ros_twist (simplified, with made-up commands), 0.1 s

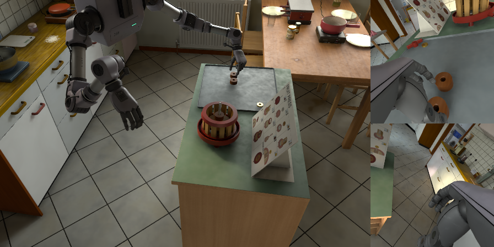R 500 -401 1168, 0 0 -100, 99 -17 0, 60, tips 15 9 125, 24 84 126, 5 84 125, -14 84 121, -36 84 110. L 431 555 855, -12 -24 -96, -91 41 1, 41, tips 15 -8 125, 24 -84 126, 5 -44 74, -11 -40 66, -27 -38 59. Base. Camera 1196 -955 1929, -46 58 -67, 80 60 -3

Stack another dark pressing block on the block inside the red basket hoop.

right_twist: {linear: {x: 0.000, y: 0.000, z: 0.000}, angular: {x: 0.00, y: 0.00, z: 0.00}}
right_gripper: {position: 0.060}
right_thumb: {thumb_x: 0.000, thumb_y: 0.000, thumb_z: 0.000}
right_index: {index_x: 0.000, index_y: 0.000, index_z: 0.000}
right_middle: {middle_x: 0.000, middle_y: 0.000, middle_z: 0.000}
right_ring: {ring_x: 0.000, ring_y: 0.000, ring_z: 0.000}
right_little: {little_x: 0.000, little_y: 0.000, little_z: 0.000}
left_twist: {linear: {x: -0.009, y: 0.014, z: -0.009}, angular: {x: 0.00, y: 0.00, z: 0.00}}
left_gripper: {position: 0.041}
left_thumb: {thumb_x: 0.000, thumb_y: 0.000, thumb_z: 0.000}
left_index: {index_x: 0.000, index_y: 0.000, index_z: 0.000}
left_middle: {middle_x: 0.000, middle_y: 0.000, middle_z: 0.000}
left_ring: {ring_x: 0.000, ring_y: 0.000, ring_z: 0.000}
left_little: {little_x: 0.000, little_y: 0.000, little_z: 0.000}
cmd_vel: {linear: {x: 0.000, y: 0.000}, angular: {z: 0.00}}
